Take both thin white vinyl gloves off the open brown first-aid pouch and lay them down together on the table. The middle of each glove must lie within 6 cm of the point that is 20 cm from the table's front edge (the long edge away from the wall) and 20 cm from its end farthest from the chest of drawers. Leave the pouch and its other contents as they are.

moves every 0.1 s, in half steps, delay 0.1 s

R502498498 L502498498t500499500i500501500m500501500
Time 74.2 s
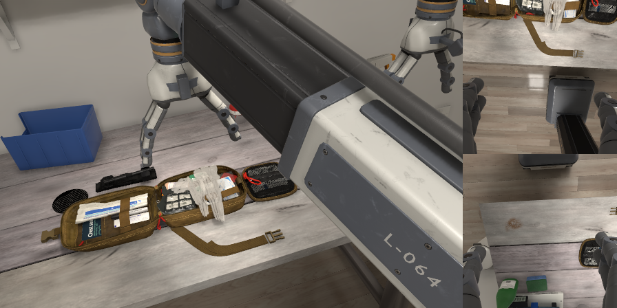C536 R583590407500600500404500472126t500425646i512574647m488574647e593535385 L478586371500600500596500529126t500575645i512426647m488426647e492531352

L501504506t500491500i500509500m500509500
L500516520502500502500t500488500i500512500m500512500
L500530536504500502500t500489500i500511500m500511500
L500540548504500502500t500492500i500511500m500511500
L499552561504500502500t500493500i500509500m500509500
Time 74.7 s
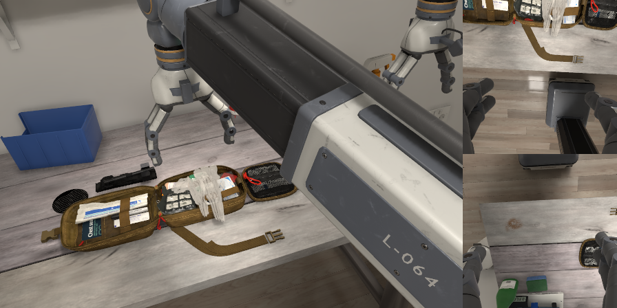C536 R583590407500600500404500472126t500425646i512574647m488574647e593535385 L477591376500600501596500529107t500563646i512438647m488438647e492534355

L498560571504500502500t500494500i500504500m500504500
L499566575504500502500i500499500m500499500
L499566577506500501500t500498501i500506500m500506500
L499568575t500501500i500503500m500503500
L497568573504502502500t500500499i500501500m500501500
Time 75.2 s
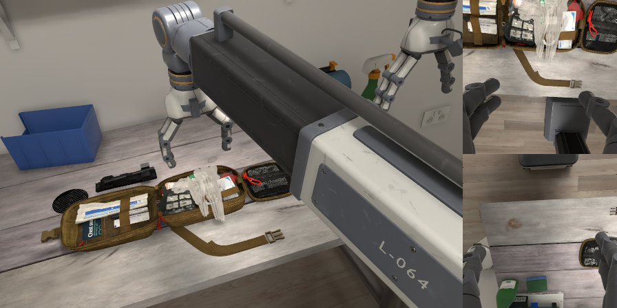C536 R583590407500600500404500472126t500425646i512574647m488574647e593535385 L477608396499600504596500529093t500556646i512446647m488446647e491547370

L498572571504502502500t500488499i500508500m500508500
L498574567506500501500t500498500i500499500m500499500
L499578559506500501500t500494500i500505500m500505500
L498582553t500504500i500496500m500496500
L499580538504500502500
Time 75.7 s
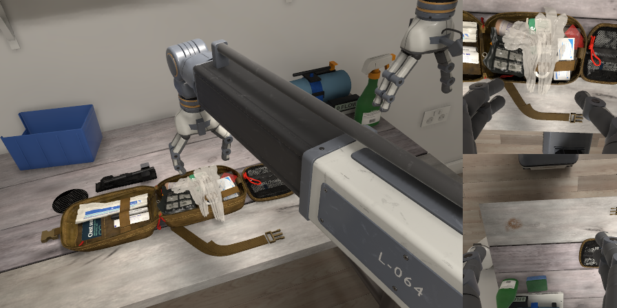C536 R583590407500600500404500472126t500425646i512574647m488574647e593535385 L476631415498600508596500528084t500551646i512450647m488450647e489568388

L499570524504500503500
L501554512504500502500
L500540504
L500524500
hold
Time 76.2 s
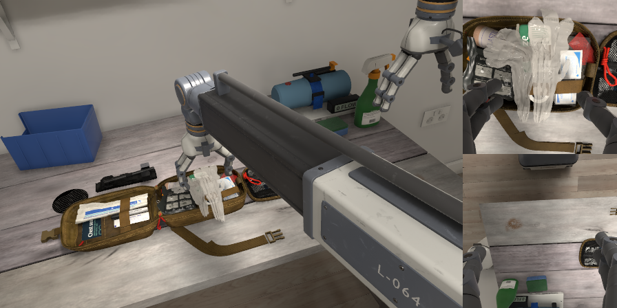C536 R583590407500600500404500472126t500425646i512574647m488574647e593535385 L475644418497600510596500528090t500554646i512447647m488447647e489579391

hold
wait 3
L502494496
hold
hold
hold
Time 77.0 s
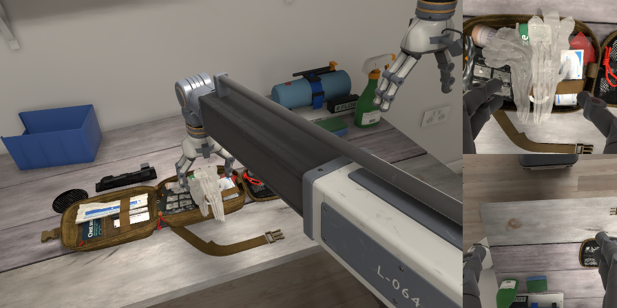C536 R583590407500600500404500472126t500425646i512574647m488574647e593535385 L475644418497599510596500528090t500554646i512447647m488447647e489580390

hold
L498498500
L498502500
L496506498
L496506498
L496504498
L498504498
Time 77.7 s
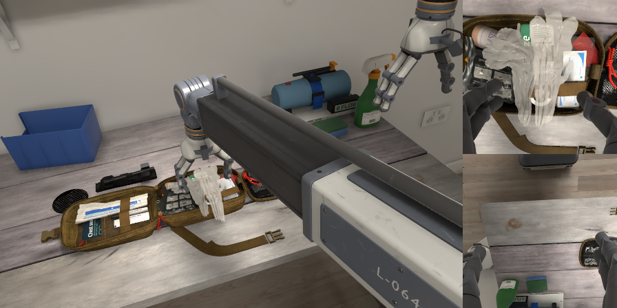C536 R583590407500600500404500472126t500425646i512574647m488574647e593535385 L474646418497599510596500528090t500554646i512447647m488447647e488581391

L500504498
L500506498
L502506498502500502500
L502506498
L502506498
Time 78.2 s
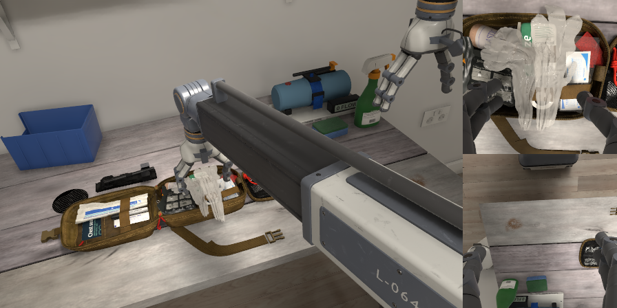C536 R583590407500600500404500472126t500425646i512574647m488574647e593535385 L474648418497599510596500528090t500554646i512447647m488447647e488583391

L500506498
L500506498
L502506498
L502506498
L502506498
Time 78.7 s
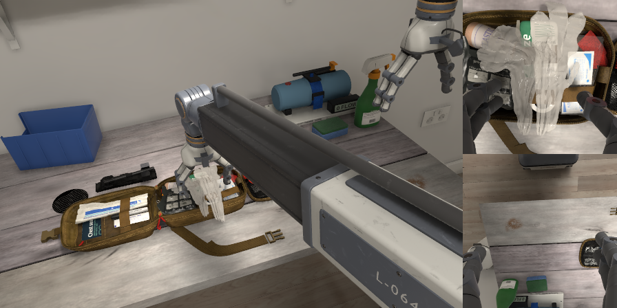C536 R583590407500600500404500472126t500425646i512574647m488574647e593535385 L474651418497599511596500528090t500554646i512447647m488447647e488585390

L502506498
L502504498
L502502498
hold
hold
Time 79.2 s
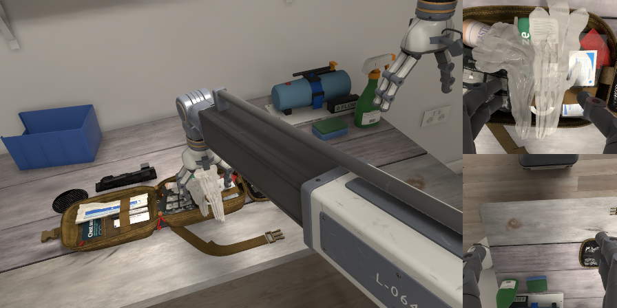C536 R583590407500600500404500472126t500425646i512574647m488574647e593535385 L474653418497599511596500528090t500554646i512447647m488447647e488587390

Lt500494500i500503500m500503500
Lt500486500i500511500m500511500
hold
Lt500492500i500511500m500511500
Li500511500m500512500
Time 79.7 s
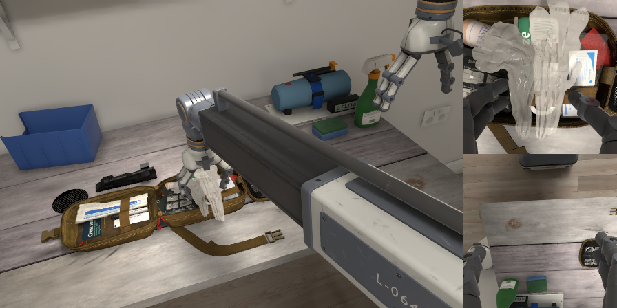C536 R583590407500600500404500472126t500425646i512574647m488574647e593535385 L474653418496599511596500528070t500542646i512456647m488454647e488587390

Lt500498500i500512500m500512500
Lt500496500i500505500m500511500
Li500505500m500505500
Lt500495500m500504500
Lt500495500m500502500
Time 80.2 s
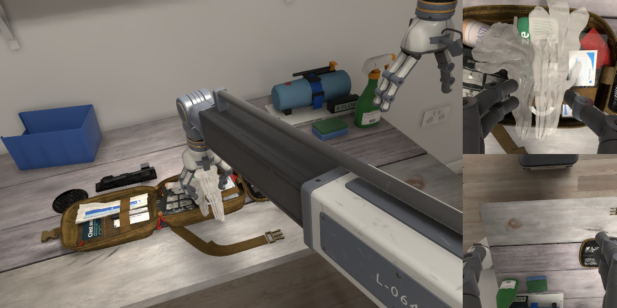C536 R583590407500600500404500472126t500425646i512574647m488574647e593535385 L474653418497599511596500528054t500538646i512467647m488467647e488587390

Lt500498499i500502499
Lt500493499i500507499m500507499
Lt500498500i500500499m500501500
L500500500i500499500m500499500
L500502500502500500500
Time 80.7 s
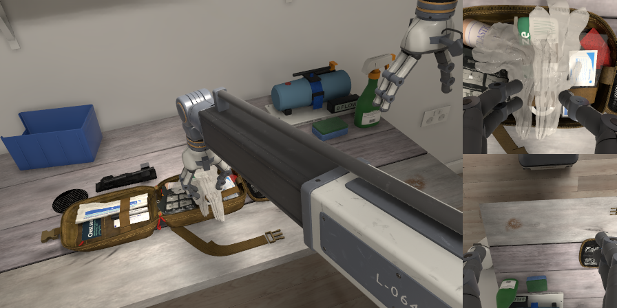C536 R583590407500600500404500472126t500425646i512574647m488574647e593535385 L474653418497599511596500528044t500532646i512470646m488471647e488587390

L500504500504500502500
L498504500504500502500
L500502500
hold
hold
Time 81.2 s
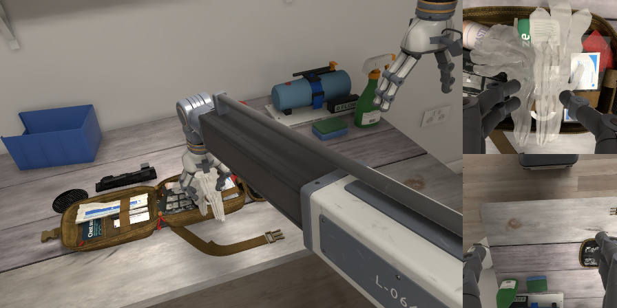C536 R583590407500600500404500472126t500425646i512574647m488574647e593535385 L474654419496599513596500528046t500532646i512469646m488469647e488589389

L502500498498500504500
L502502498499500508500
L502500500499500508500
hold
hold
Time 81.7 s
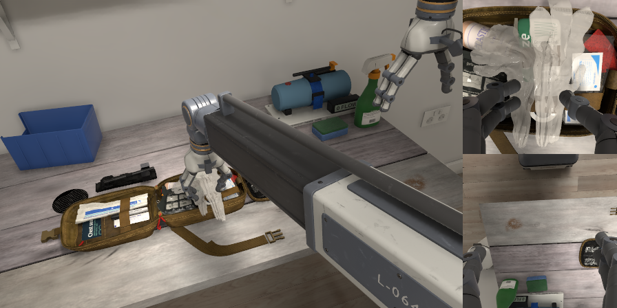C536 R583590407500600500404500472126t500425646i512574647m488574647e593535385 L474655419492599512596504528046t500532646i512469646m488469647e490589390

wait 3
L502498498
hold
L502498498
hold
hold
Lt500491500i500508500m500508500
Lt500488500i500512500m500512500
Lt500489500i500512500m500512500
Lt500493498i500505499m500506499
Lt500497500i500502500m500503500
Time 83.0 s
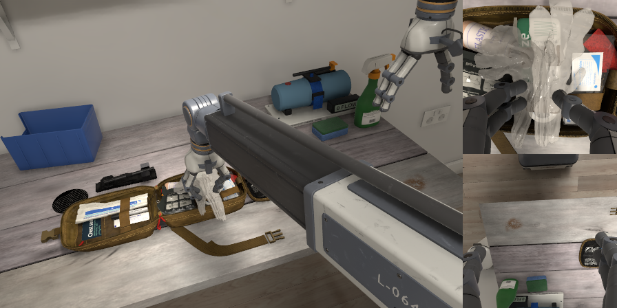C536 R583590407500600500404500472126t500425646i512574647m488574647e593535385 L474655419492599512596505528027t500522646i512479647m488478647e491589390

Lt500493498i500505499m500505499
Lt500487495i500510497m500510497
Lt500498500i500501500m500502500
Lt500505502i500498501m500497501
Lt500509504
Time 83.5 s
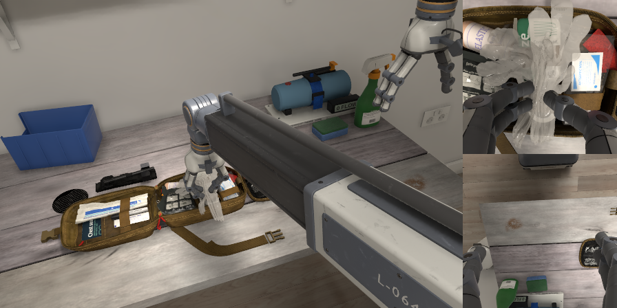C536 R583590407500600500404500472126t500425646i512574647m488574647e593535385 L474655419492599512596505528009t500512643i512486645m488486645e491589390

Lt500507502
Lt500505501
hold
Lt500501500
Lt500495500i500504500m500504500
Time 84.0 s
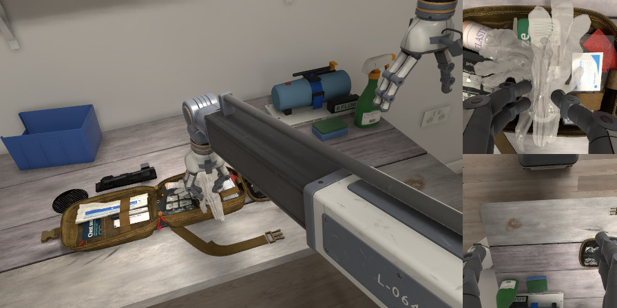C536 R583590407500600500404500472126t500425646i512574647m488574647e593535385 L474655419492599512596505528023t500522646i512483646m488482647e491589390

Lt500494499m500505500
L500498498t500493499i500504500m500505500
Lt500493499i500504500m500505500
L502500498t500492497i500505498m500506498
Lt500491497i500506498m500508497
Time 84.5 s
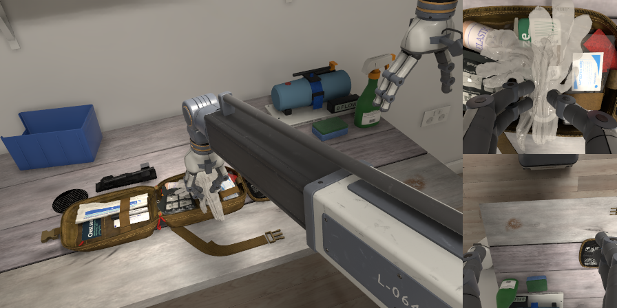C536 R583590407500600500404500472126t500425646i512574647m488574647e593535385 L474655419492599512596505528013t500516646i512486647m488485647e491589390

Lt500495498i500504499m500506498
Lt500497499m500506498
L502500498t500497499i500501500m500506498
Lt500496498i500502499m500507498
Lt500495498i500503499
Lt500494498m500508498
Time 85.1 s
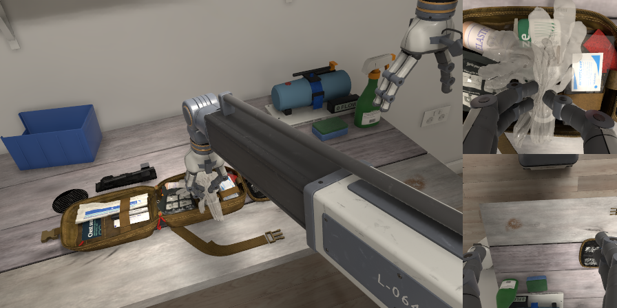C536 R583590407500600500404500472126t500425646i512574647m488574647e593535385 L474655419492599512596505528006t500511644i512491645m488486646e491589390

Lt500493498i500503499m500508497
Lt500494498i500503499m500509497
Lt500494498i500504499m500509497
Lt500497499i500503499m500508498
Lt500499500i500502500m500506498
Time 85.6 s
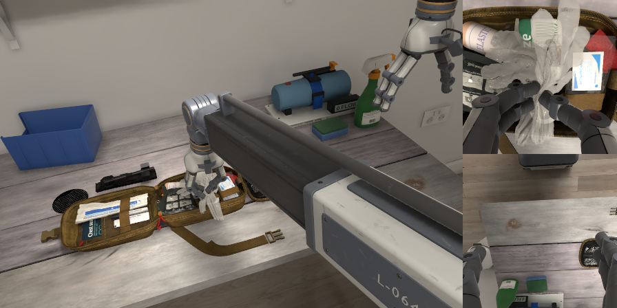C536 R583590407500600500404500472126t500425646i512574647m488574647e593535385 L473655419491599512596505528000t500507643i512493645m488489646e490589390

Lt500494498i500505498m500510497
Lt500491496i500508497m500512496
Lt500490495i500509496m500513495
Lt500489495i500510496m500514495
Lt500489494m500514494
Lt500488494i500511495m500515494
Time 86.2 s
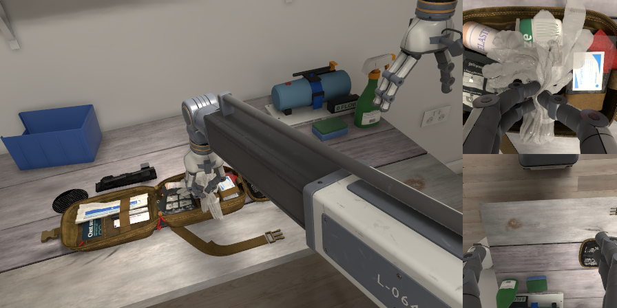C536 R583590407500600500404500472126t500425646i512574647m488574647e593535385 L473655419491599512596505528000t500505643i512493645m488490646e490589390

Li500512495m500515494
Lt500487493i500513494m500516493
Li500514494
Lt500486492m500516492
Lt500485491i500515493m500517492
Li500516493
Lt500484490i500517492m500518491
Lt500483490m500519491
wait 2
L506496499
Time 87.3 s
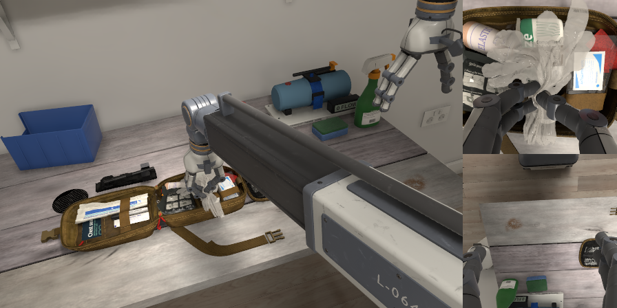C536 R583590407500600500404500472126t500425646i512574647m488574647e593535385 L473655419491599512596505528000t500504642i512493646m488491646e490589390

L506490499
L506480499
L506472499
R502496498 L504466500t500485492i500515493m500516493
L502462500t500484491i500516492m500517492
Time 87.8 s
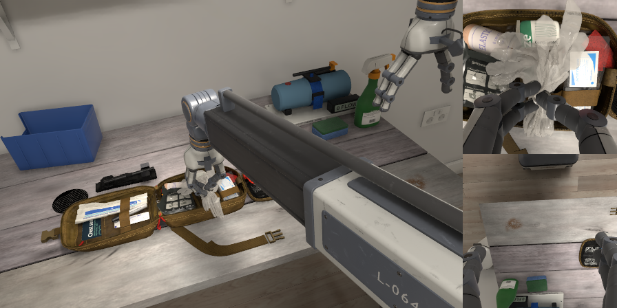C536 R583590407500600500404500472126t500425646i512574647m488574647e594535385 L474651419492599512596505528000t500503642i512494645m488494646e491586390

L502460500t500483490i500517492m500517491
L500468498
hold
hold
Lt500488494i500513494m500512494
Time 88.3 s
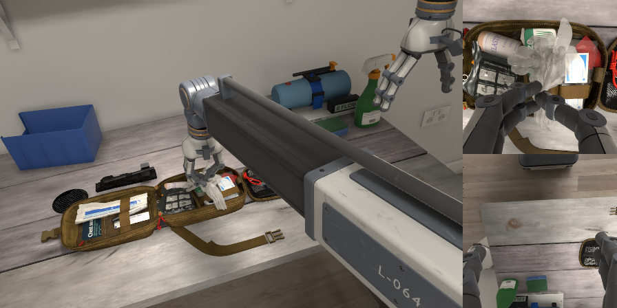C536 R583590407500600500404500472126t500425646i512574647m488574647e593535385 L474645419492599512596505528000t500503642i512495645m488495645e491581390

Lt500494498i500508497m500508497
R504498498 L502496498t500495498i500506497m500506497
R520498500 L502484500502504500500i500507497m500507497
R539498503 L504468500502508500500
R561496507 L504450500502510498500
R576496509 L508438501502510498500
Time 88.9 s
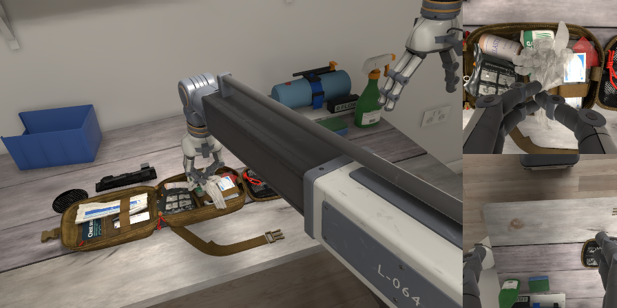C536 R586590408500600500404500472126t500425646i512574647m488574647e597536385 L474643419492599513597504526000t500503643i512494646m488494646e491579389

R582498510 L515426506504510500500
R582498510 L527420509504510500500
R582496510 L548420514504510500500
R582496510 L571428520502510500500
R582498510 L590448525502510500500
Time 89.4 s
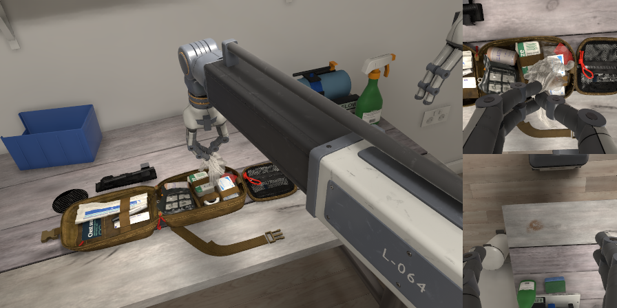C536 R606590411500600500404500472126t500425646i512574647m488574647e613536388 L480625421495599516598503517000t500503643i512494646m488494646e494564389

R582498510 L600470526502512498500t500493497i500508497m500508497
R580498511 L604490528504510498500t500491495i500510495m500510495
R565496506 L587498522504508498500t500488493i500512494m500512494
R534498502 L546500511t500485492i500514493m500514493
L510498501t500484490i500515492m500515492
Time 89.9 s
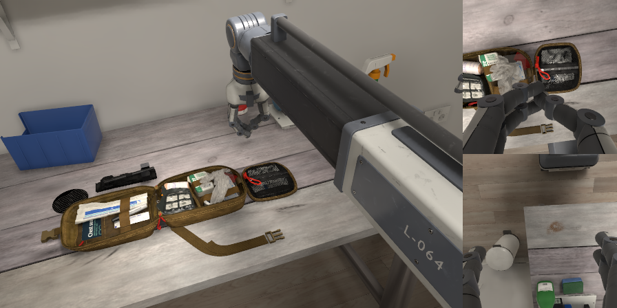C536 R627590415500600500404500472126t500425646i512574647m488574647e630536390 L504618429497598519600502508000t500501642i512497645m488497645e514558394

L498498498500500500500t500484490i500515492m500515492
Lt500488493i500512494m500513494
Lt500494497i500507497m500507497
L496500497500498500500t500497498i500504498m500504498
L481510492500494500500t500509501i500493500m500493500
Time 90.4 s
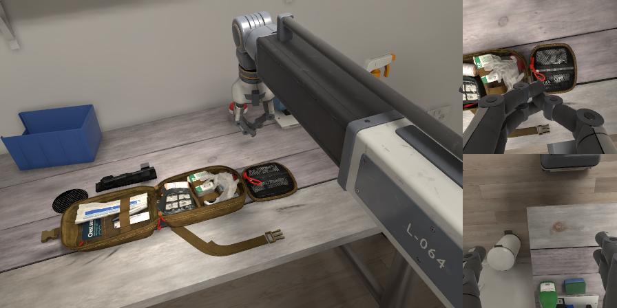C536 R628590415500600500404500472126t500425646i512574647m488574647e630536390 L505618429497598519600501508000t500500642i512497645m488497645e515558394

R502498498 L464522486498490498500t500524503i500476502m500476502
L449536482498490498500t500535503i500470502m500469502
L443548481498488498500m500476502
R500496498 L445562480498488498500i500484500m500484500
L452568484498488500500
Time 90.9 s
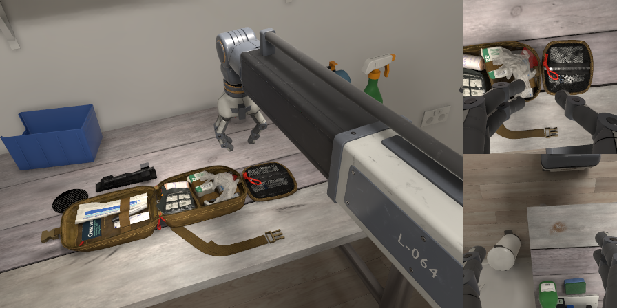C536 R628590415500600500404500472126t500425646i512574647m488574647e631536390 L496626426497599517599500515043t500531645i512471647m488471647e507565393

L468568488498488500500t500502500
L483558494498488500500
L494542497498488498500m500500499
L500528498498490498500
L502512498
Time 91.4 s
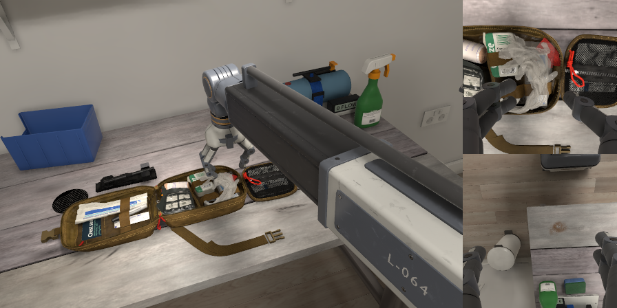C536 R628590415500600500404500472126t500425646i512574647m488574647e630536390 L488642424496599514597500526056t500537645i512464647m488464647e501579392

hold
hold
L500506498t500495500i500506499m500505500
L500518498
L500528498
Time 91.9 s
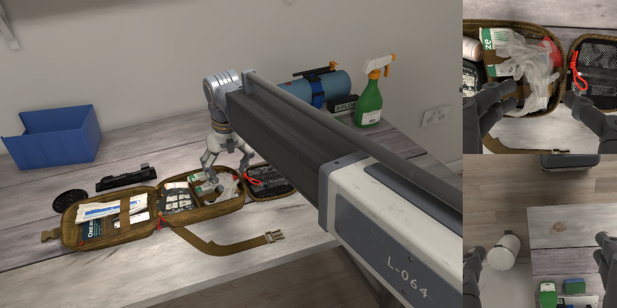C536 R628590415500600500404500472126t500425646i512574647m488574647e630536390 L488646424496599514596500528052t500535645i512466647m488466646e501581393

L500532498i500501500m500501500
L500528498t500491498i500507499m500507499
L502524498t500498500i500501500m500502500
L502516498t500492499i500507499m500507499
L502510498t500503501i500498501m500498501
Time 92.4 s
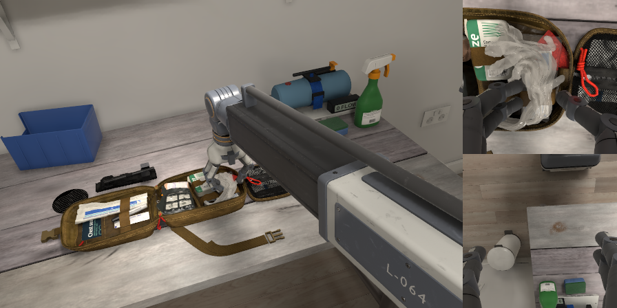C536 R628590415500600500404500472126t500425646i512574647m488574647e630536390 L488654423496599513596500528039t500528644i512472646m488472646e500588393

hold
Lt500504501
hold
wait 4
Lt500495500i500505500m500505500
hold
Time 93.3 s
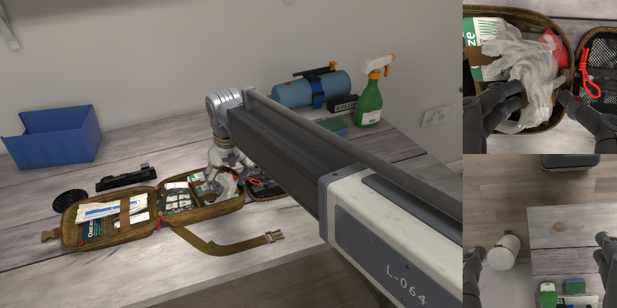C536 R628590415500600500404500472126t500425646i512574647m488574647e630536390 L488655423496599514596500528043t500531645i512471647m488470647e501589393

Lt500495500i500505500m500505500
Lt500495500i500505500m500505500
Lt500495500i500505500m500505500
Lt500495500i500505500m500505500
Lt500495500i500505500m500506500
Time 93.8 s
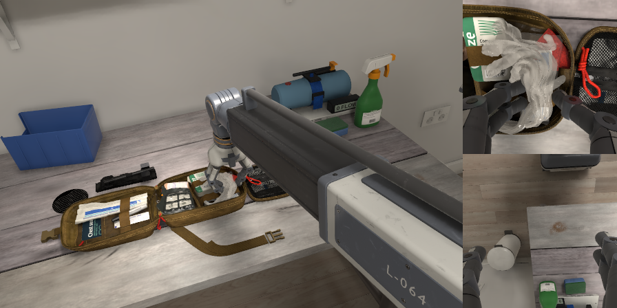C536 R628590415500600500404500472126t500425646i512574647m488574647e630536390 L488655423496599514596500528027t500522645i512478647m488478647e501589393

Lt500495500i500505500m500505500
Lt500495500i500505500m500506500
Lt500495500i500505500m500506500
Lt500495500i500505500m500506500
Lt500495500i500505500m500506500
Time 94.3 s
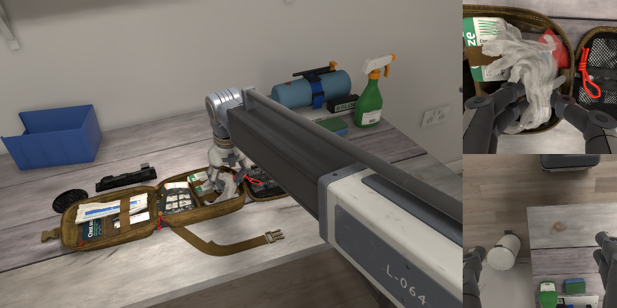C536 R628590415500600500404500472126t500425646i512574647m488574647e630536390 L488655423496599514596500528012t500515645i512485647m488486647e501589393

Lt500495500i500506500m500506500
Lt500495500i500506500m500506500
Lt500495500i500506500m500506500
Lt500495500i500506499m500506499
Lt500495500i500506499m500506499
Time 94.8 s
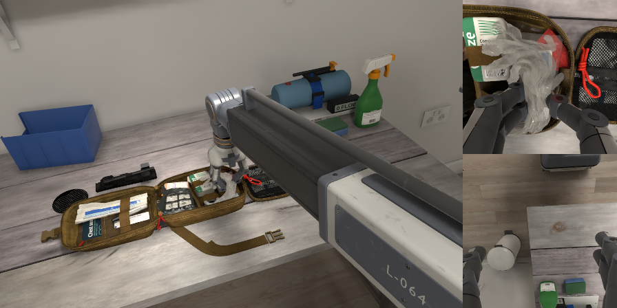C536 R628590415500600500404500472126t500425646i512574647m488574647e630536390 L488655423496599514596500528000t500508645i512493647m488494647e501589393

Lt500495500i500506500
Lt500494499m500505499
Lt500489495i500508497m500510496
Lt500479488i500516491m500518491
Lt500472482i500522487m500524487
Lt500473483i500521488
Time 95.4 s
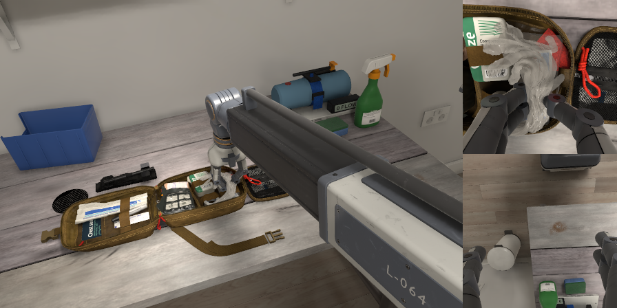C536 R628590415500600500404500472126t500425646i512574647m488574647e630536390 L488655423496599514596500528000t500506646i512496648m488495648e501589393

hold
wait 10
L500490498
L500482498
L500470498
L500460500
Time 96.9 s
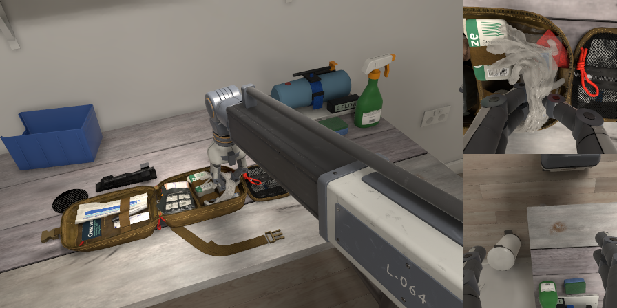C536 R628590415500600500404500472126t500425646i512574647m488574647e630536390 L488652423496599513596500528000t500505646i512497647m488495648e501587393

L500446500
L500436500
L500422502
L500416504
L499416506
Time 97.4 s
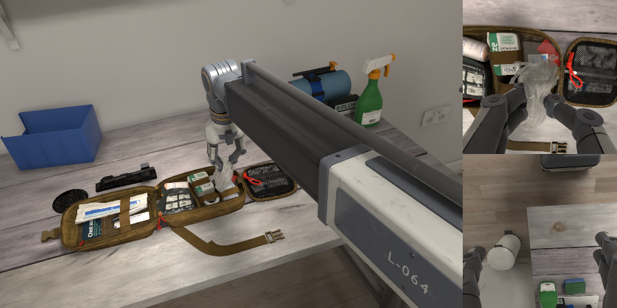C536 R628590415500600500404500472126t500425646i512574647m488574647e630536390 L488637424496599514596500528000t500505646i512497647m488495648e501576393

L499426506
L498438504
L500450502
L500470500
hold
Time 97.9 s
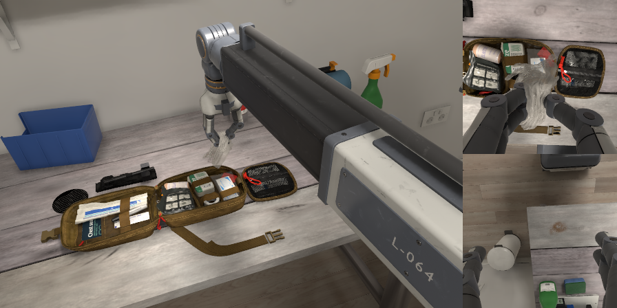C536 R628590415500600500404500472126t500425646i512574647m488574647e630536390 L488621426496599514596500528000t500505646i512497647m488495648e500561394

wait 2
L500496498
hold
L502496500
L514498502500504502500
L529498505502510502500
L543498507504512500500
L554500510504512500500
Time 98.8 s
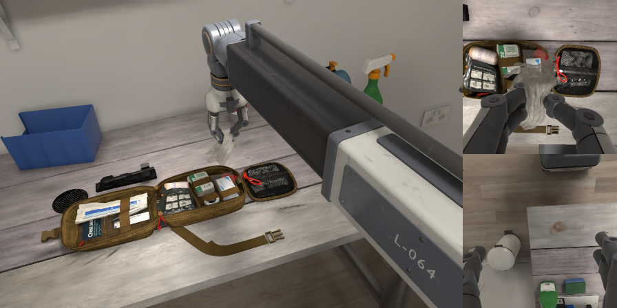C536 R628590415500600500404500472126t500425646i512574647m488574647e630536390 L491621427496599515597500524000t500505646i512497647m488495648e503560395

L570500514504512500500
L581500516504512500500
L593500521504512500500
L599502522502512502500
L603502522502512502500
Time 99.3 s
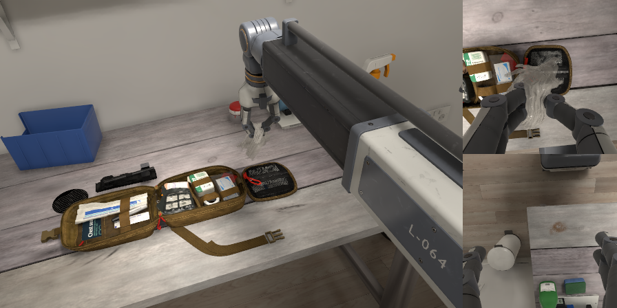C536 R628590415500600500404500472126t500425646i512574647m488574647e630536390 L514622433498598518599500512000t500505646i512497647m488495648e522562397

L603502522504514500500
L604502524504514500500
L604502524504512500500
L603502522504512500500
L603502522504512500500
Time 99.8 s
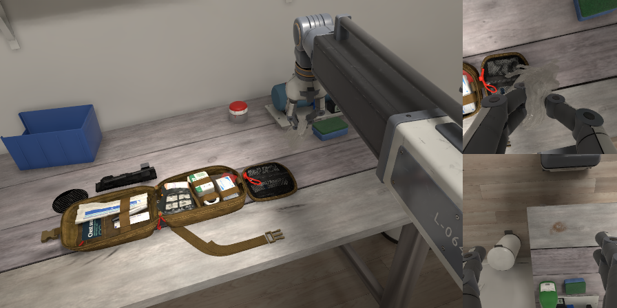C536 R628590415500600500404500472126t500425646i512574647m488574647e630536390 L538623439500598521600500502000t500505646i512497647m488495648e540563401

L603502522504512500500
L601504522504512500500
L601514518504512500500
L596528515504512500500
L587548506502508500500
